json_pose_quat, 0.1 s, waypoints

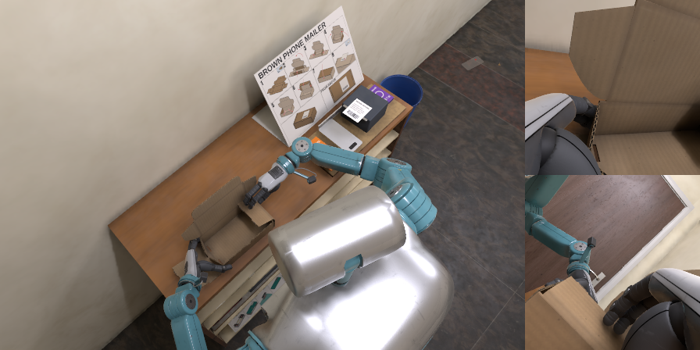R 429 -94 72, 8 70 -71, -2 71 70, 41, tips 15 18 124, 21 74 125, 4 75 125. L 411 92 27, -11 -81 -57, -99 4 14, 96, tips 15 19 118, 21 -115 117, 5 -117 120. Base. Camera -9 198 1223, 38 -29 -88, -69 -72 -6
{"right": {"position": [0.429, -0.094, 0.072], "rotation": [0.042, 0.008, 0.925, 0.379], "gripper": 0.041, "thumb": [0.015, 0.018, 0.124], "index": [0.021, 0.074, 0.125], "middle": [0.004, 0.075, 0.125]}, "left": {"position": [0.411, 0.092, 0.027], "rotation": [0.374, 0.636, -0.617, 0.274], "gripper": 0.096, "thumb": [0.015, 0.019, 0.118], "index": [0.021, -0.115, 0.117], "middle": [0.005, -0.117, 0.120]}, "base": [0.000, 0.000, 0.000]}

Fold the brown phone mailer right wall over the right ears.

{"right": {"position": [0.429, -0.091, 0.067], "rotation": [0.069, 0.002, 0.950, 0.306], "gripper": 0.043, "thumb": [0.015, 0.017, 0.125], "index": [0.021, 0.076, 0.125], "middle": [0.004, 0.076, 0.125]}, "left": {"position": [0.411, 0.092, 0.026], "rotation": [0.376, 0.632, -0.621, 0.271], "thumb": [0.016, 0.017, 0.119], "index": [0.021, -0.113, 0.118], "middle": [0.006, -0.116, 0.120]}}
